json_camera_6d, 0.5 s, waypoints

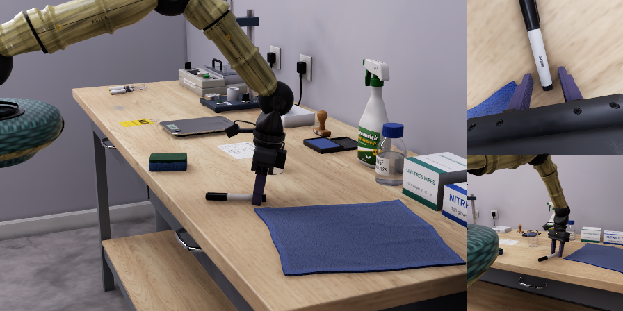R 54 90 1534, -16 94 29, 12 -28 95, 42. Camera 536, -1 -96 -28
{"arm": {"position": [0.054, 0.090, 1.534], "rotation": [-0.980, -0.189, 0.068, 0.120, -0.278, 0.953], "gripper": 0.042}}

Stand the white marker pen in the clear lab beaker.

{"arm": {"position": [0.054, 0.081, 1.533], "rotation": [-0.982, -0.174, 0.073, 0.119, -0.274, 0.954], "gripper": 0.001}}
